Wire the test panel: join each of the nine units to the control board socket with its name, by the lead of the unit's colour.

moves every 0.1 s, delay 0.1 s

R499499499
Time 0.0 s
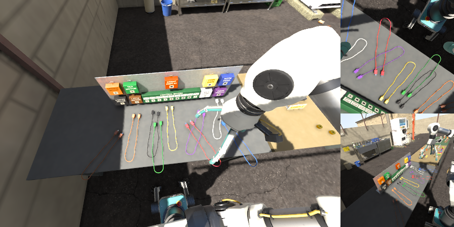C562 R542605284500600500402500482175t500404700i583548700m417548700e604570232

R505498499501501501500t500506500i495497500m505497500
R515496501503503502500t500512500i490494500m510494500
R518496501504504502500t500512500i490494500m510494500
Rt500511500i491495500m509495500
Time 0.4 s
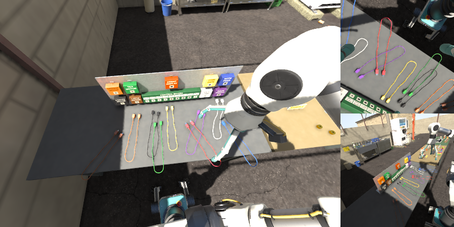C562 R545605285498600502401499484161t500413700i575543700m425543700e606571231

R504498499t500511500i490495500m510495500
Rt500511500i490495500m510495500
Rt500511500i491495500m509495500
Rt500511500i491494500m509494500
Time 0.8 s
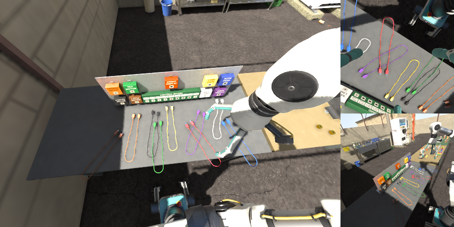C562 R547605285498600504401498486130t500429700i562536700m438536700e608572229

Rt500511500i491494500m509494500
Rt500511500i490494500m510494500
R499498498t500511500i490495500m510495500
R498498497t500511500i490494500m510494500
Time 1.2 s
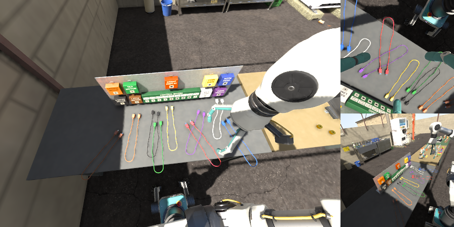C562 R547604285498600504401498485101t500444700i550529700m450529700e608572229

Rt500511500i490494500m510494500
Rt500512500i490494500m510494500
Rt500512500i490494500m510494500
Rt500512500i490494500m510494500
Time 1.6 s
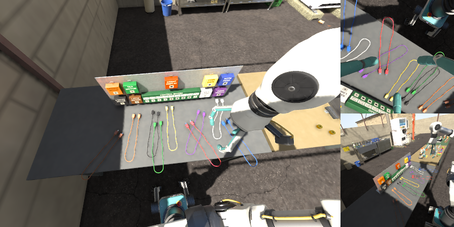C562 R546604285498600504401498485072t500459700i537521700m463521700e608572229

Rt500512500i489494500m511494500
Rt500513500i489494500m511494500
Rt500512500i489494500m511494500 B499497502
Rt500506500i495497500m505497500 B496489505
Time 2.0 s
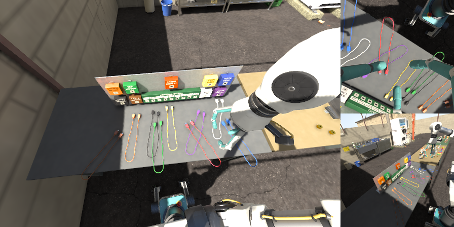C562 R547604285498600504401498485040t500475700i524514700m476514700e608572229

Rt500503500i495497500m505497500 B492479510
Rt500505498i495497498m505497498 B488468515
Rt500501500i499499500m501499500 B484458519
Ri499499500m501499500 B481450523
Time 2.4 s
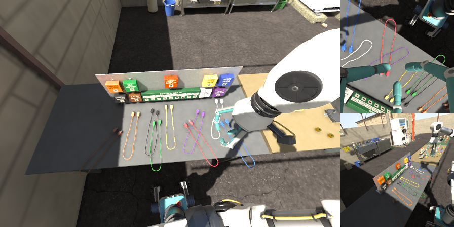C562 R548604285498600504401499485028t500481699i518511699m482510699e612573229

Ri500500501m500500501 B479444526
B478439529
B477436530
B476434531
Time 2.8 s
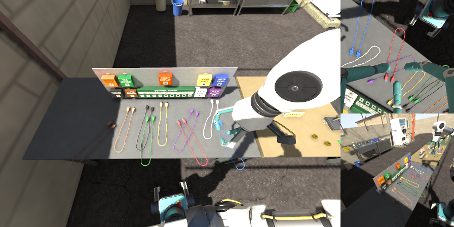C562 R548604285498600504401498485030t500479700i518510700m482510700e610573229

B475433532
B476434531
B477437530
B479442527
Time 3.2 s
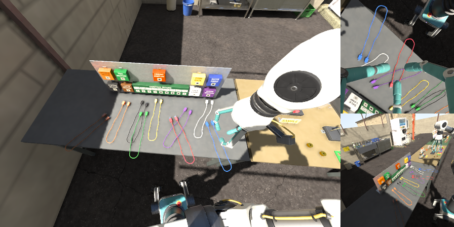C562 R547604285498600504401498485029t500479700i518510700m482510700e608573229

R496498499 B481449524
B484456521
B487465517
B490474512
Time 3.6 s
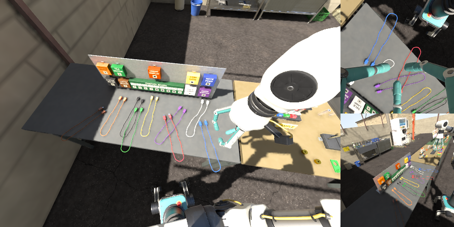C562 R545604285498600504401498485029t500479700i518510700m482510700e605572229

B494485507
hold
hold
hold
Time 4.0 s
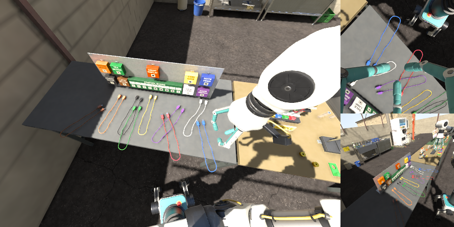C562 R544604285498600504401498486029t500479700i518510700m482510700e605571229

hold
hold
hold
hold
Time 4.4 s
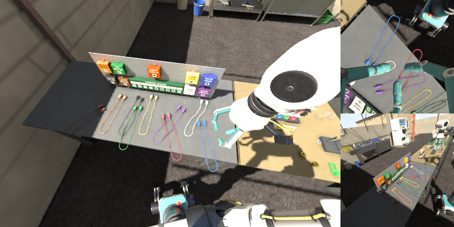C562 R546604285498600504401498485029t500479700i518510700m482510700e608572229

hold
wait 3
R499498499500501501500
R499496500501502503500
R499492501502504506500
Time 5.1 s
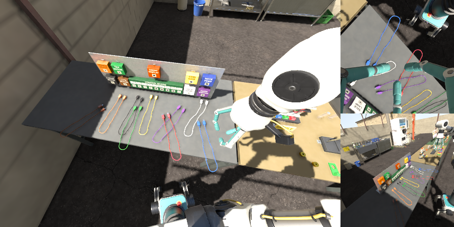C562 R546604285497600504401498486029t500479700i518510700m482510700e608572229

R499488502502506510500e509505493
R501484503503508513500e511506489
R505482504503509515500e515509486
R513482505504510516500e521514486
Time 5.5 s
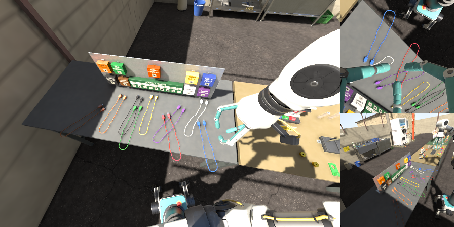C562 R546600286486599506401487493029t500479700i518510700m482510700e611574226

R524486506504509516500e527520485
R535492507505509515500e532526485
R543498507505507514500e536531486
R548504507505507513500e538536487
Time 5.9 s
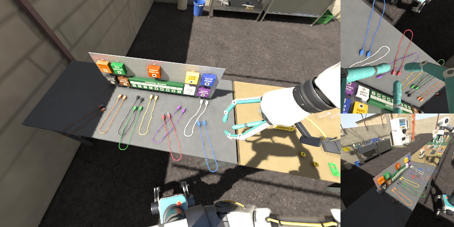C562 R553596289470594513405469502029t500479700i518510700m482510700e620581220

R550509508504506513500e539541489
R550513509504506514500e538546491
R549518511504505515500e538551494
R546523513503503516500e537557498
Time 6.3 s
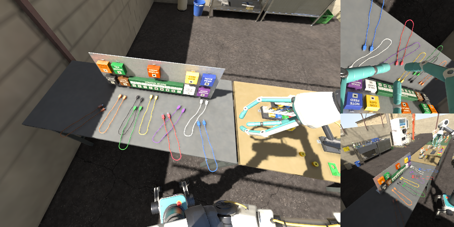C562 R569599293456587520412454507029t500479700i518510700m482510700e633595217

R542528515503502516500e534560503
R536534519503501517500e531564509
R528538522502499517500e527567514
R518541526502497516500e522567522
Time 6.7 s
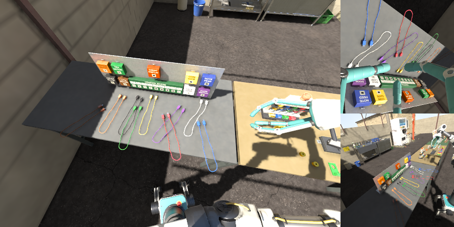C562 R581606298442578524421439507029t500479700i518510700m482510700e641610217

R506542529502495515500e517569529
R493543533502493515500e511568537
R479542535502491514500e504565546
R465542535503487510500e497561553
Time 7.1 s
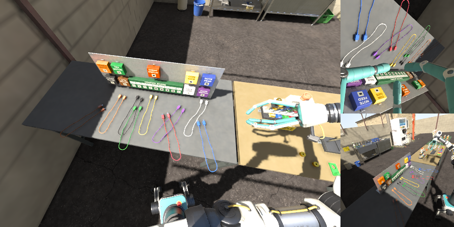C562 R583622310425562522436423501029t500479700i518510700m482510700e647638229

R451545533504484505500e489554558
R439546528507480500500e481548564
R429544522509477495500e475539564
R420540517511475493500e468531567
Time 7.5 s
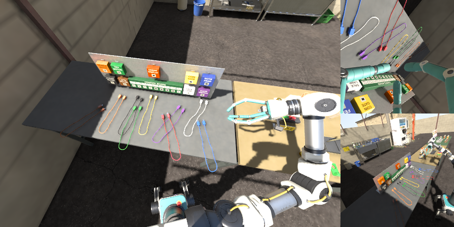C562 R567637319418557510442420485029t500479700i518510700m482510700e642655250

R414536512513474491500e462522567
R410531511514475490500e456514567
R409528514514477488500e451504566
R409525518513481486500e446494564
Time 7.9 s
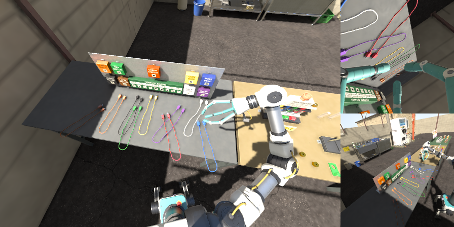C562 R539650323424565495443430457029t500479700i518510700m482510700e628661273

R410524519514483484500e442484560
R412521517515485482500e440475554
R415518513517485481500e439468547
R419516510519486480500e438462540
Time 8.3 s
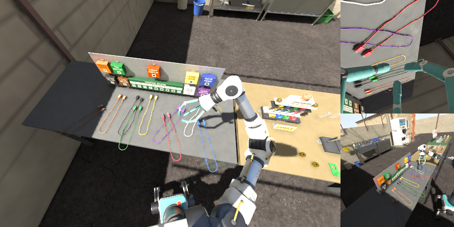C562 R511659329439579492443449436029t500479700i518510700m482510700e607653292

R425514508521486479500e438457533
R432512506522487478500e437454526
R440510506523488477500e441452518
R447507507524489477500e440451512
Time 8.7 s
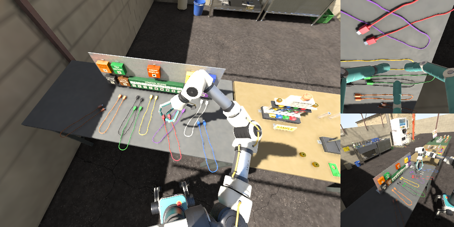C562 R488665333461592503446480418029t500479700i518510700m482510700e586638302

R454504508524490478500e443452506
R461501509524491478500e447453500
R467498511524492479500e451457496
R473495512523493480500e455459492
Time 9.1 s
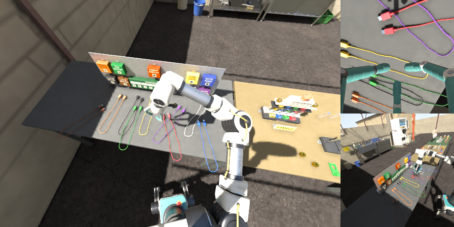C562 R476667337482596523455512412029t500479700i518510700m482510700e572625303

R477492512522494482500e459464490
R481490513521495483500
R484488512520495484500
R487487511518496485500e468473486
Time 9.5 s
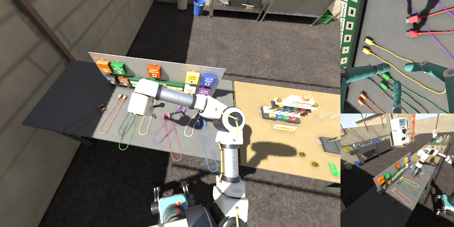C562 R468665344501587548469546417029t500479700i518510700m482510700e554610300

R490486510516497487500e473475486
R492486509514498489500e478476485
R493487507511498492500e483484489
R495490506509498493500e486489492
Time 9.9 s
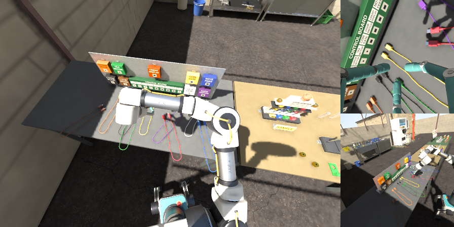C562 R466661348511578562479563425029t500479700i518510700m482510700e547603295

R496493504506499495500e491494495
R498495501
R498497499502500499500
hold
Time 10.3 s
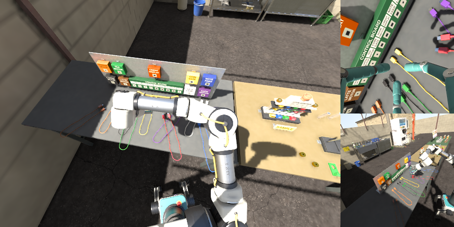C562 R465658350515571569485570431029t500479700i518510700m482510700e543599293

hold
hold
hold
hold
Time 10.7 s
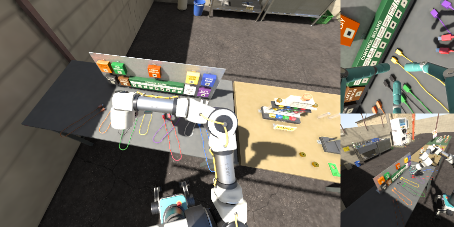C562 R465657350515571569485571431029t500479700i518510700m482510700e543599293

hold
hold
R500499499
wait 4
R499504499e501510506
R499514500499500500500e501525514
R499526501e501541523
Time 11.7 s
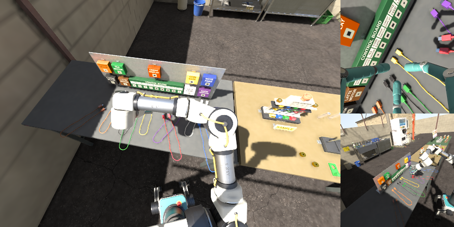C562 R466658350515571569485571431029t500479700i518510700m482510700e544600294

R499534502e501549527
R499534502e500550527
R499529498e500547525
R500523497e500544523
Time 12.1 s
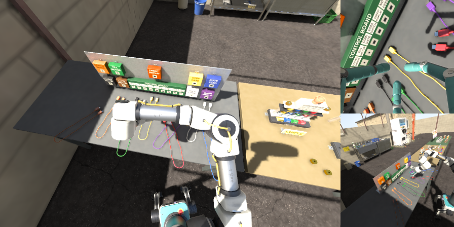C562 R468658336515572568485570430029t500479700i518510700m482510700e547604287

R500513496e499538520
R500501495501500500500e500525513
Re499514507
hold
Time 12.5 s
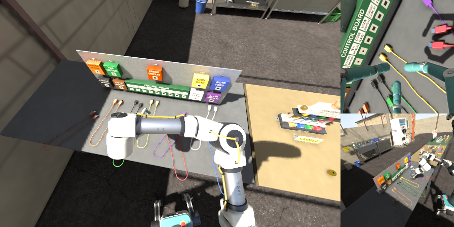C563 R471651322514571569485570430029t500479700i518510700m482510700e549603279

R499499497501500499500
hold
hold
R500500503
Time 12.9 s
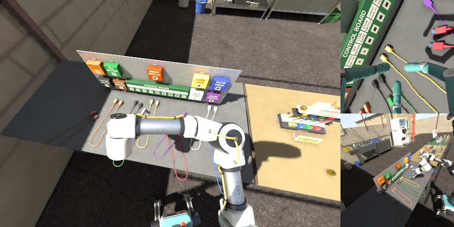C563 R470651323515571569485571431029t500479700i518510700m482510700e548604280

R502501508e504499500
R503504516e505497499
R505506523e508496499
R506508533e507505503
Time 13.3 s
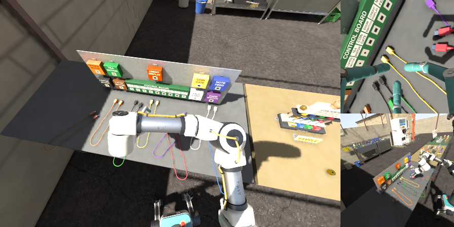C562 R471653328515571569485571431029t500479700i518510700m482510700e550603280

R508512544e510513507
R510513552
R512515556
R512517557
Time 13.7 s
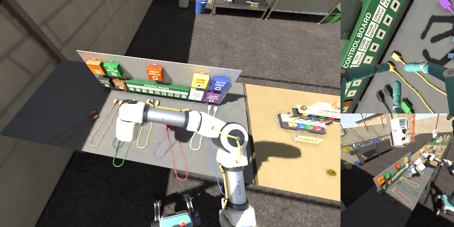C562 R475657343515571569485570431029t500479700i518510700m482510700e552607282

R511519555
R509526544
R506533532501499500500
R503536518
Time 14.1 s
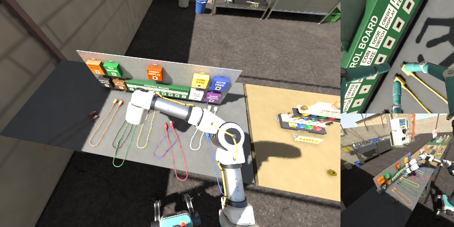C563 R478665360515571569485570430029t500479700i518510700m482510700e553613284

R501534509
R500527503
R500521501
R500511499
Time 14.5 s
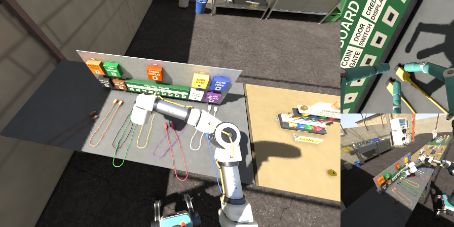C563 R478675362515571569486571431029t500479700i518510700m482510700e553619286

R500505499
hold
hold
hold
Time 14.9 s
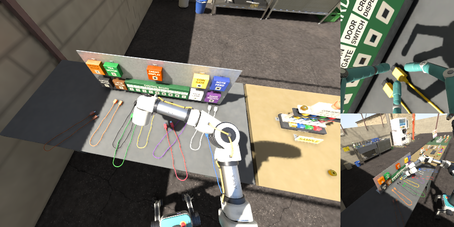C563 R478677362514571569486571431029t500479700i518510700m482510700e554620286

hold
R497501503
R494505508500501500500
R493511510
R494515509
R496514505
